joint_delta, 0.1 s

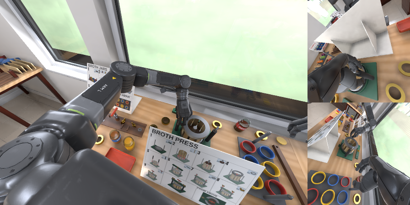R joints 103 65 -107 76 132 -74 -74, 473 -376 292, 0 0 -100, 21 98 0, 31, tips 15 23 124, 23 69 125, 7 70 125, -10 40 66, -21 39 59. L joints 83 19 -106 64 129 -79 -108, 444 66 136, 0 0 -100, 81 58 0, 30, tips 15 -24 125, 24 -70 126, 6 -69 125, -10 -41 62, -22 -40 56. Torso joints 375. Base. Head 27 48. Camera 64 34 685, 59 31 -75, 46 -89 0

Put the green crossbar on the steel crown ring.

R500500500500500500500499t500500500i500500500l501500500 L507503504506501495506501t499500500i500500500m500500500r500500502l500500502 B500500500
